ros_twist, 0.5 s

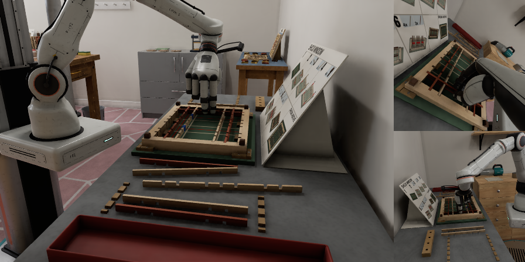R 512 266 36, 2 -5 -100, 29 -96 5, 3, tips 21 54 177, 33 78 178, 9 78 178, -14 57 93, -30 55 84. Camera 929 -645 314, -43 84 -34, 89 46 0

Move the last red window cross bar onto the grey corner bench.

twist: {linear: {x: 0.000, y: 0.000, z: 0.029}, angular: {x: 0.00, y: 0.00, z: 0.00}}
gripper: {position: 0.000}
thumb: {thumb_x: 0.003, thumb_y: 0.017, thumb_z: -0.006}
index: {index_x: -0.002, index_y: -0.011, index_z: -0.003}
middle: {middle_x: -0.001, middle_y: -0.012, middle_z: -0.004}
ring: {ring_x: 0.000, ring_y: 0.001, ring_z: -0.013}
little: {little_x: 0.001, little_y: 0.003, little_z: -0.011}
